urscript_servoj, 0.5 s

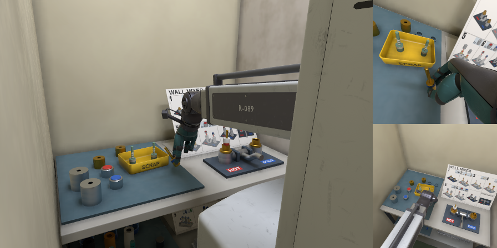R joints -1 81 27 1 -56 23, 623 44 62, -17 25 -95, 92 -29 -25, 16, tips 16 33 121, 23 65 123, 7 63 122, -8 29 64, -17 31 57. Torso joints 699. Base. Camera -147 353 433, 88 -39 -28, -40 -92 2
servoj([-0.0213, 1.4086, 0.027, 0.0218, -0.9770, 0.4069])
rq_move(211)
set_thumb([0.016, 0.033, 0.121])
set_index([0.023, 0.065, 0.123])
set_middle([0.007, 0.063, 0.122])
set_ring([-0.008, 0.029, 0.064])
set_little([-0.017, 0.031, 0.057])
set_torso([0.699])
set_base([0.000, 0.000, 0.0000])

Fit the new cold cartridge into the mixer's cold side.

servoj([0.1303, 1.3495, 0.032, 0.5528, -0.9274, -0.0951])
rq_move(251)
set_thumb([0.018, 0.046, 0.117])
set_index([0.023, 0.057, 0.121])
set_middle([0.006, 0.058, 0.120])
set_ring([-0.008, 0.029, 0.063])
